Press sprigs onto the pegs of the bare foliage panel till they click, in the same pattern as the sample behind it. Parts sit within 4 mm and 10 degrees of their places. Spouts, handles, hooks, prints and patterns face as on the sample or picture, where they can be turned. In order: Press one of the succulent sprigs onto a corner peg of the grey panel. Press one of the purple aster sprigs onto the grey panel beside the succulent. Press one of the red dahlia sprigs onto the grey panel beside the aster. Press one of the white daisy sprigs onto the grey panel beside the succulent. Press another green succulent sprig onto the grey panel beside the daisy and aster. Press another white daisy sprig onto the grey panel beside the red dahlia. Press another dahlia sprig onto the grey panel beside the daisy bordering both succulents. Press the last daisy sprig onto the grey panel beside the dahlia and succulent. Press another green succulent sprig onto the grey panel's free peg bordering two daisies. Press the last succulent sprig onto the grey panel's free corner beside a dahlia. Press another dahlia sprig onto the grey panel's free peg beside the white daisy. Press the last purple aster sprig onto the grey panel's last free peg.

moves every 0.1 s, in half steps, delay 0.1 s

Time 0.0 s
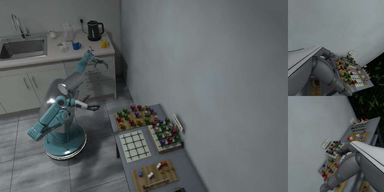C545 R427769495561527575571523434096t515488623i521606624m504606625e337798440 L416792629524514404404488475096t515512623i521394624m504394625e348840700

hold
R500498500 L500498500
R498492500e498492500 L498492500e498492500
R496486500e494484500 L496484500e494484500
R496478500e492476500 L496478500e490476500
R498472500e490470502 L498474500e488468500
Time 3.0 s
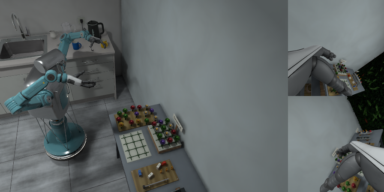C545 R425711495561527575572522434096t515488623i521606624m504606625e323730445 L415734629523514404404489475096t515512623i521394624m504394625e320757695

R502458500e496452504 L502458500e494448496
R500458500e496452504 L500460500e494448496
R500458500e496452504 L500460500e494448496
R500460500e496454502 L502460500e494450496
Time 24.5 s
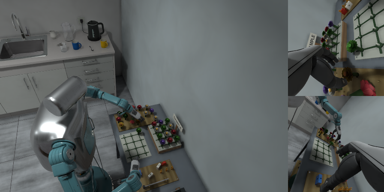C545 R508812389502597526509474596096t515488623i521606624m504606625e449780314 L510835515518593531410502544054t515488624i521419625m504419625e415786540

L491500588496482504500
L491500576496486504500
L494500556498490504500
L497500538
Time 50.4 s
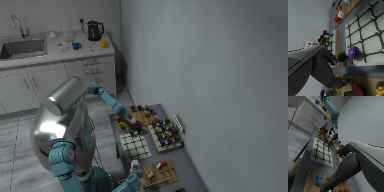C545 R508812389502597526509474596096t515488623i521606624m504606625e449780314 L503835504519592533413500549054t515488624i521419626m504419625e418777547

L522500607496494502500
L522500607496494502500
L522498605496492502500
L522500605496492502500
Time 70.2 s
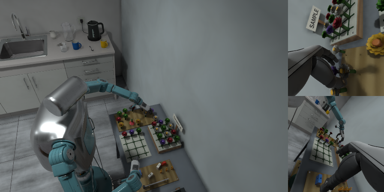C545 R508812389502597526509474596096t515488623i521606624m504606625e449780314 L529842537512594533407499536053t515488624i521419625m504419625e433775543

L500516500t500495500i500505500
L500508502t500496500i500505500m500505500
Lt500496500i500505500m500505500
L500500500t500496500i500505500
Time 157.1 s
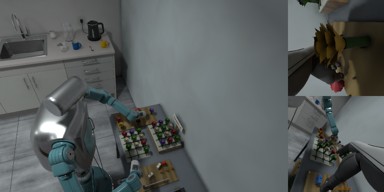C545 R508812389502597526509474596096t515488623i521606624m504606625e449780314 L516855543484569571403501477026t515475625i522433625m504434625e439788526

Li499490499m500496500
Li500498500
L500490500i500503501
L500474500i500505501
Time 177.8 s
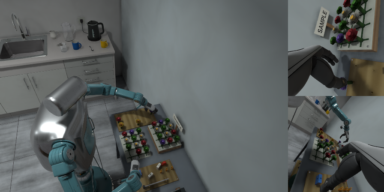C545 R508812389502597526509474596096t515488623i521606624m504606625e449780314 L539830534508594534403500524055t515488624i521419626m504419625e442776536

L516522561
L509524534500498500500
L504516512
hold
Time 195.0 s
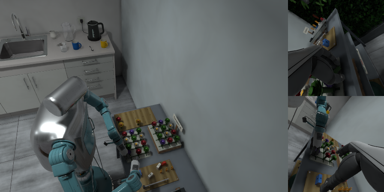C545 R508812389502597526509474596096t515488623i521606624m504606625e449780314 L488855435513599511431501573029t515475625i521431625m504431625e434799513

L510500506490470496500t500493500i500501500m500505500
L510500498490472496500t500494500i500498500m500505500
L510500494494482496500t500494500i500497500m500505500
L510500494t500495500m500505500
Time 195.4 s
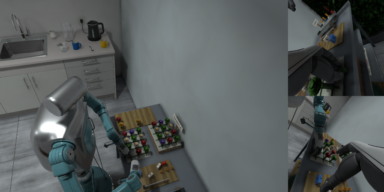C545 R508812389502597526509474596096t515488623i521606624m504606625e449780314 L491855435514599507419507558018t515467625i521432625m504437625e429802510

L506500494500500500500t500500499m500505500
L506500496m500505500
L504502498t500500499m500503500
Lt500493499i500503499m500500499
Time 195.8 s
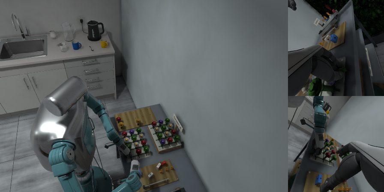C545 R508812389502597526509474596096t515488623i521606624m504606625e449780314 L492855434514599507419507558016t515468624i521431625m504442626e430802509

Lt501489498i500505499m500500499
Lt501490498
Lt500494499m500503499
L502500498t500496499
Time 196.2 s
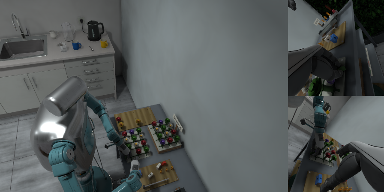C545 R508812389502597526509474596096t515488623i521606624m504606625e449780314 L492855434514599507419507558010t516463624i521436624m504440626e430802509

L502498496m500504498
L502494494m500504498
L500492492t500496499
L500486488t499495499i500501500
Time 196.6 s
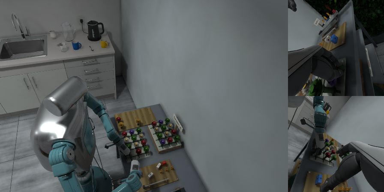C545 R508812389502597526509474596096t515488623i521606624m504606625e449780314 L492854433514599507419507558007t516461624i521436624m504443624e431802508

L503482486t499496499
L503478484t500496499m500500501e516496491
L503478482t501496499i500502500m500501501
L503482486t500501502i500502501m500502502
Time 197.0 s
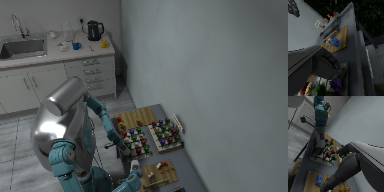C545 R508812389502597526509474596096t515488623i521606624m504606625e449780314 L492850430514599507419507558001t515456622i521437624m504444625e433802506

L502490494m500504501
Lt499501502i500503501m500504501
Lt500499500i500505500m500504499
L500496500t500507500i500502500m500494500
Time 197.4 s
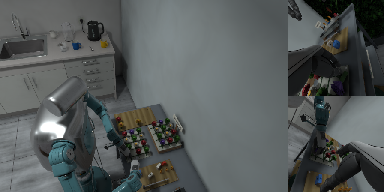C545 R508812389502597526509474596096t515488623i521606624m504606625e449780314 L493848429514599507419507558000t515458625i521440626m504448626e434802506

L500486500t500513500i500495500m500488500
L500474500498498500500t500518500i500488500m500484500
L500470502492492502500t500519500i500484500m500484500
L500470504486486501500t500519500i500482500m500485500
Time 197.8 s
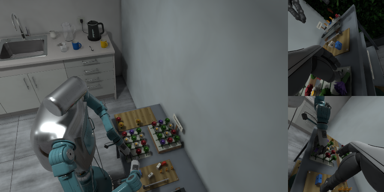C545 R508812389502597526509474596096t515488623i521606624m504606625e449780314 L493844429513599505418508556026t515474625i521432626m504433625e434802506

L500474506484484503500t500514500m500485500
L500478508484482503500m500490500
L500482512484482503500
L499484514482482501500
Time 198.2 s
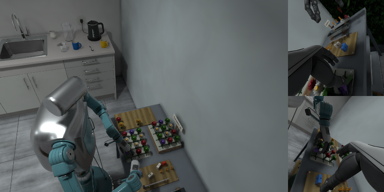C545 R508812389502597526509474596096t515488623i521606624m504606625e449780314 L492839431511599494411512544053t515487625i521419626m504419626e430803508

L497488516482482501500
L497490520484482501500
L497494522484482503500
L497498522482482503500
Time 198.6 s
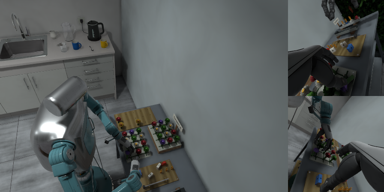C545 R508812389502597526509474596096t515488623i521606624m504606625e449780314 L492836434511598483406516529054t515488625i521419626m504418626e424804511

L499500526482482501500
L499502528484484501500
L497506528488486502500
L497510528490490502500
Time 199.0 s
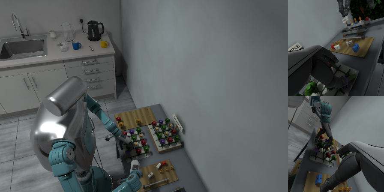C545 R508812389502597526509474596096t515488623i521606624m504606625e449780314 L492837439512595473403517516054t515488625i521419626m504418626e417804514

L499514518e489494518
L502514510
L502510502
hold
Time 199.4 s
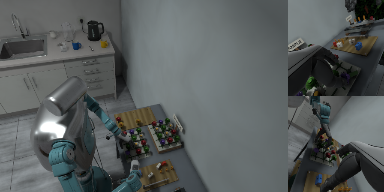C545 R508812389502597526509474596096t515488623i521606624m504606625e449780314 L492839442512595470402517513054t515488625i521419626m504418626e416803517

hold
hold
L502510500502496500500
L502520500504494500500
L504530500
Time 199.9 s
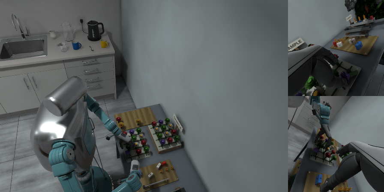C545 R508812389502597526509474596096t515488623i521606624m504606625e449780314 L492841442513595472402517512054t515488625i521419626m504418626e415804515

L504534498
L506534500
L506532500
L504528500
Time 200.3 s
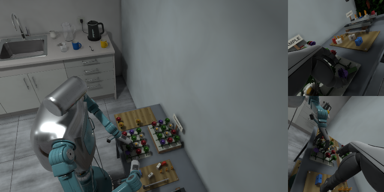C545 R508812389502597526509474596096t515488623i521606624m504606625e449780314 L493848442513595473402517511054t515488625i521419626m504418626e414805513

L504524498
L504516500
L502510500
hold
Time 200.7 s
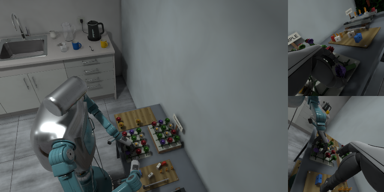C545 R508812389502597526509474596096t515488623i521606624m504606625e449780314 L494852442513595472402517511054t515488625i521419626m504418626e414805512

L500502500
Lt500496500i500503500m500503500
Lt500494500i500505500m500505500
Lt500494500m500505500
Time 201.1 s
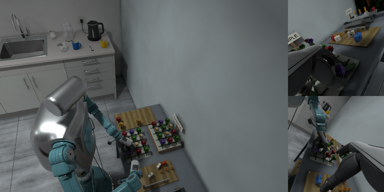C545 R508812389502597526509474596096t515488623i521606624m504606625e449780314 L494853442513595472402517511049t515485625i521421626m504421626e414805512

Lt500495500i500505500m500505500
Lt500496500i500505500m500505500
Lt500496500i500506500m500505500
Lt500501500i500506500m500506500
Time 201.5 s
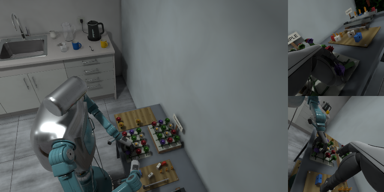C545 R508812389502597526509474596096t515488623i521606624m504606625e449780314 L494853442513595472402517511040t515481625i521427626m504426626e414805512

Lt500497499i500502499m500501499
Lt500492498i500503499m500501499
Lt501489498
Li499504500m500502500
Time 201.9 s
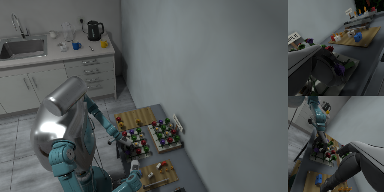C545 R508812389502597526509474596096t515488623i521606624m504606625e449780314 L494853442513595473402517511037t515480624i522428625m504427625e414805512

Li499504499m500503499
Lt500493499i499505499m500504499
Lt500494499i500504499
Lt500495500i500503500m501503500
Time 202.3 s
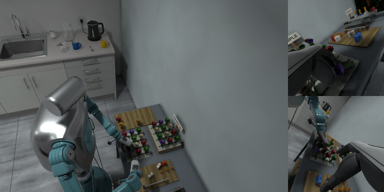C545 R508812389502597526509474596096t515488623i521606624m504606625e449780314 L494853442513595473402517511036t515479624i521429625m504427625e414805512

hold
hold
L500498500t500496499i500502499m500502499
L500496498
L502490494t499497499i500501499
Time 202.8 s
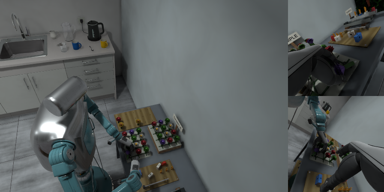C545 R508812389502597526509474596096t515488623i521606624m504606625e449780314 L494853442513595473402517511035t515479624i521429625m504428625e414805512

L502484488i500501500m500501500
L503480484
L503476482t500497500
L503474482
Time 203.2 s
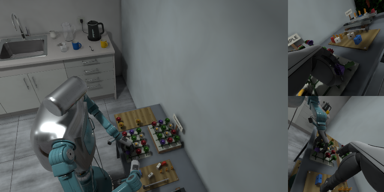C545 R508812389502597526509474596096t515488623i521606624m504606625e449780314 L494849439513595472402517511035t515479624i521429625m504428625e416806510

L503472482
L502470488e514498497
L502468494502500500500e514496501
L500476496514504497500t500496500i500502500m500503500e518498495
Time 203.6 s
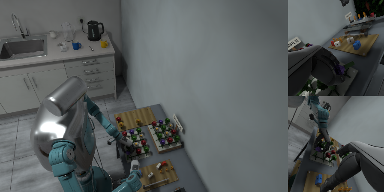C545 R508812389502597526509474596096t515488623i521606624m504606625e449780314 L495843436513595473402517511035t515479624i521429625m504428625e418806509

L500486494528508493500
L500490494536508493500
L500492494536510493500
L502492494536510493500
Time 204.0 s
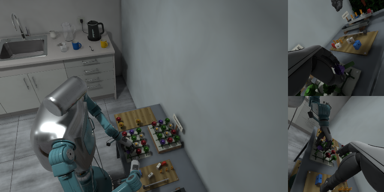C545 R508812389502597526509474596096t515488623i521606624m504606625e449780314 L495839436516598492404518520034t515478625i521430625m504428626e423806505

L502494494536510493500
L502494492536510491500
L500496492536510491500
L500498494536510493500
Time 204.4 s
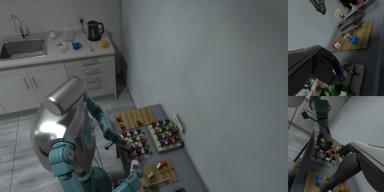C545 R508812389502597526509474596096t515488623i521606624m504606625e449780314 L496838435523596517407517532034t515478625i521430625m504429626e429806499

L502498494536510493500
L502498492536510493500e529494473
L502500492536510493500e527492473
L504502492536510491500e523492473
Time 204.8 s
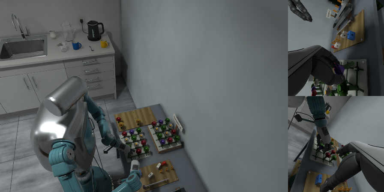C545 R508812389502597526509474596096t515488623i521606624m504606625e449780314 L496837435530586540410511542034t515478625i521430625m504429626e434805493

L504502492536510491500t501495499i500503500m500503499
L504504494536510493500
L504504494536510493500
L504506492536510493500
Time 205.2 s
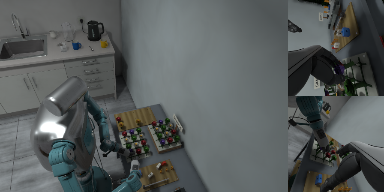C545 R508812389502597526509474596096t515488623i521606624m504606625e449780314 L498837434538570560414504551033t516478625i521430626m504429625e438803487

L504508494534510493500
L504510494530508493500
L504512494524506495500
L502508498514504497500
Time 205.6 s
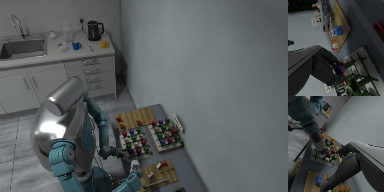C545 R508812389502597526509474596096t515488623i521606624m504606625e449780314 L499839433546552572418495556035t516479625i522430626m504428626e439802482

hold
hold
hold
L500502498500500502500
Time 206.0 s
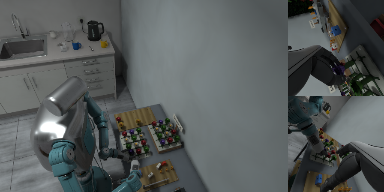C545 R508812389502597526509474596096t515488623i521606624m504606625e449780314 L499839433548548574418493557036t516480625i522430626m503428626e439802481

L500504496500500506500
L502508496500500510500
L502510496500500510500
L500510498t499493499
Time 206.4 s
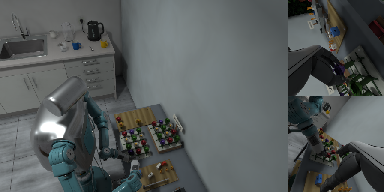C545 R508812389502597526509474596096t515488623i521606624m504606625e449780314 L499840433545551574419489557036t516480625i522430626m503428626e440802480

L500510498
L500512500
L500512500
L500512500
